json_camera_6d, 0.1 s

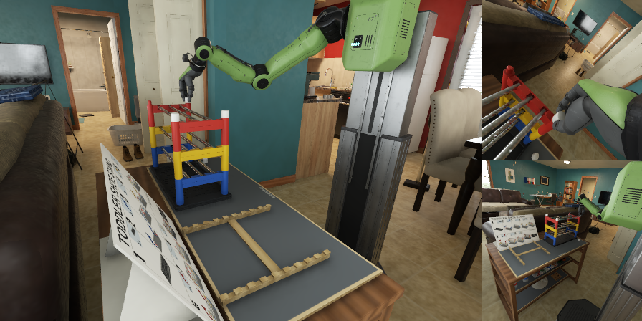R -232 -271 1095, -3 94 34, -69 -27 68, 14, tips 16 31 125, 22 61 126, 3 59 126, -10 41 66. Base. Camera 441, 3 -94 -34
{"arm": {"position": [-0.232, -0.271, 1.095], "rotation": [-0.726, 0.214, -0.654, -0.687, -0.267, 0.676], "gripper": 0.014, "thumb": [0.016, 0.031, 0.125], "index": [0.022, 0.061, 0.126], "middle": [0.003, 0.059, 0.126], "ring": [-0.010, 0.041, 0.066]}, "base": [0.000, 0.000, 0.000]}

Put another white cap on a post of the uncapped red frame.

{"arm": {"position": [-0.232, -0.272, 1.095], "rotation": [-0.726, 0.215, -0.653, -0.687, -0.268, 0.676], "gripper": 0.027, "thumb": [0.013, 0.020, 0.124], "index": [0.022, 0.068, 0.126], "middle": [0.003, 0.066, 0.125], "ring": [-0.010, 0.040, 0.066]}, "base": [0.000, 0.000, 0.000]}
